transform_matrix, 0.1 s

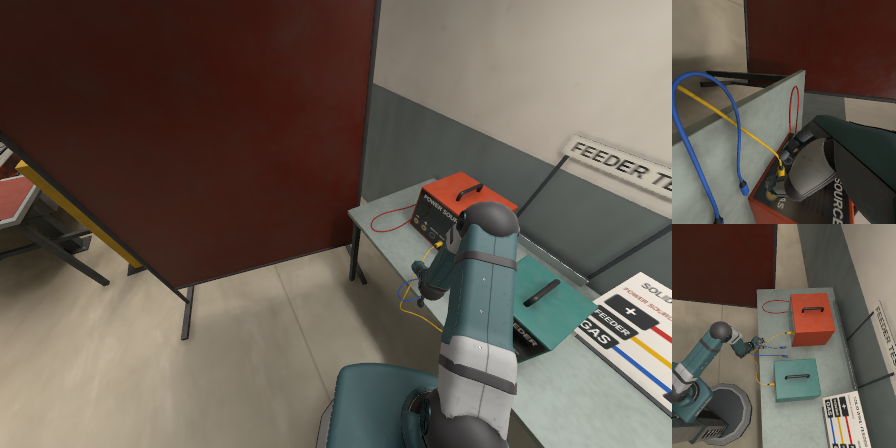R 587 -96 918, 43 -61 -66, 77 63 -8, 17, tips 15 24 125, 15 69 126, 6 43 74. Base. Camera 18 189 1749, 67 13 -73, 19 -98 0
matrix: -0.469 0.771 0.431 0.587 0.474 0.632 -0.613 -0.096 -0.745 -0.083 -0.662 0.918; gripper: 0.017; thumb: 0.015 0.024 0.125; index: 0.015 0.069 0.126; middle: 0.006 0.043 0.074
base: 0.000 0.000 0.000

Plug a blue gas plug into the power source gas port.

matrix: -0.367 0.804 0.468 0.623 0.485 0.595 -0.641 -0.125 -0.794 -0.009 -0.608 0.900
